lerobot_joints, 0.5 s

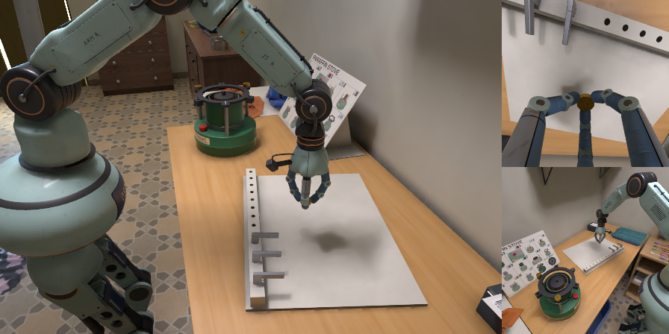R joints 22 47 84 2 45 -85, 540 -218 123, 1 -1 -100, 47 88 0, 20, tips 0 -18 145, 16 9 146, -15 9 145. Torso joints 314. Base. Camera 239 -846 644, 21 82 -53, 97 -26 -1
{"j1.pos": 21.6, "j2.pos": 46.6, "j3.pos": 83.5, "j4.pos": 2.3, "j5.pos": 44.8, "j6.pos": -85.0, "grip.pos": 14, "thumb_x.pos": 0.0, "thumb_y.pos": -18.0, "thumb_z.pos": 145.2, "index_x.pos": 16.5, "index_y.pos": 8.6, "index_z.pos": 145.7, "middle_x.pos": -15.5, "middle_y.pos": 8.7, "middle_z.pos": 145.5, "t1.pos": 314.4, "forward.pos": 0.0, "left.pos": 0.0, "turn_left.pos": 0.0}

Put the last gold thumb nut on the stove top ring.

{"j1.pos": 10.8, "j2.pos": 36.1, "j3.pos": 98.2, "j4.pos": 1.5, "j5.pos": 40.5, "j6.pos": -106.7, "grip.pos": 4, "thumb_x.pos": 0.0, "thumb_y.pos": -4.3, "thumb_z.pos": 138.4, "index_x.pos": -4.2, "index_y.pos": -2.3, "index_z.pos": 133.8, "middle_x.pos": 3.5, "middle_y.pos": -2.3, "middle_z.pos": 134.5, "t1.pos": 314.4, "forward.pos": -0.1, "left.pos": 0.0, "turn_left.pos": 0.0}
